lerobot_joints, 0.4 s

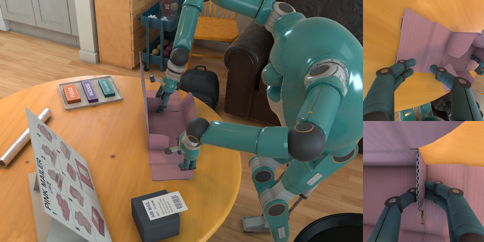R joints 124 53 -120 104 -107 38 -5, 559 -111 18, 34 14 -93, 9 -99 -12, 0, tips 0 -7 144, 12 8 145, -12 7 141. L joints 85 85 -73 106 -69 51 -44, 501 236 63, 11 -48 -87, 23 -84 49, 30, tips 0 22 146, 12 -23 147, -12 -28 147. Torso joints 403. Base. Camera 640 1226 970, -10 -79 -60, -99 10 4
{"right_j1.pos": 124.0, "right_j2.pos": 52.6, "right_j3.pos": -120.3, "right_j4.pos": 104.5, "right_j5.pos": -107.2, "right_j6.pos": 37.7, "right_j7.pos": -5.0, "right_grip.pos": 0, "right_thumb_x.pos": 0.0, "right_thumb_y.pos": -6.8, "right_thumb_z.pos": 144.3, "right_index_x.pos": 11.5, "right_index_y.pos": 8.5, "right_index_z.pos": 144.8, "right_middle_x.pos": -11.5, "right_middle_y.pos": 6.9, "right_middle_z.pos": 140.8, "left_j1.pos": 84.6, "left_j2.pos": 85.4, "left_j3.pos": -72.7, "left_j4.pos": 106.2, "left_j5.pos": -69.2, "left_j6.pos": 50.6, "left_j7.pos": -44.0, "left_grip.pos": 24, "left_thumb_x.pos": 0.0, "left_thumb_y.pos": 21.9, "left_thumb_z.pos": 145.8, "left_index_x.pos": 11.5, "left_index_y.pos": -22.8, "left_index_z.pos": 147.3, "left_middle_x.pos": -11.5, "left_middle_y.pos": -28.3, "left_middle_z.pos": 147.5, "t1.pos": 403.0, "forward.pos": 0.0, "left.pos": 0.0, "turn_left.pos": 0.0}

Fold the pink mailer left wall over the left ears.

{"right_j1.pos": 122.3, "right_j2.pos": 51.6, "right_j3.pos": -121.0, "right_j4.pos": 103.2, "right_j5.pos": -107.8, "right_j6.pos": 37.3, "right_j7.pos": -4.8, "right_grip.pos": 0, "right_thumb_x.pos": 0.0, "right_thumb_y.pos": 5.1, "right_thumb_z.pos": 139.0, "right_index_x.pos": 11.5, "right_index_y.pos": 1.1, "right_index_z.pos": 142.5, "right_middle_x.pos": -11.5, "right_middle_y.pos": 5.5, "right_middle_z.pos": 143.1, "left_j1.pos": 85.1, "left_j2.pos": 71.4, "left_j3.pos": -63.5, "left_j4.pos": 74.2, "left_j5.pos": -57.1, "left_j6.pos": 83.2, "left_j7.pos": -87.9, "left_grip.pos": 21, "left_thumb_x.pos": 0.0, "left_thumb_y.pos": 22.1, "left_thumb_z.pos": 145.8, "left_index_x.pos": 11.5, "left_index_y.pos": -21.4, "left_index_z.pos": 147.3, "left_middle_x.pos": -11.5, "left_middle_y.pos": -21.3, "left_middle_z.pos": 146.5, "t1.pos": 401.0, "forward.pos": -0.1, "left.pos": -0.1, "turn_left.pos": 0.0}
